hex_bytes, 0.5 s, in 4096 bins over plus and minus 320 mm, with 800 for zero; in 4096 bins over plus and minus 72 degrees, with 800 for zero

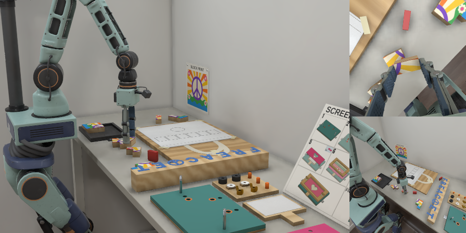R -176 500 1718, -1 100 -1, -22 -2 -97, 54. Base. Camera 586, 0 24 97, 100 1 0

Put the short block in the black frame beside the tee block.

76B55D8017F5805227AA3800800800
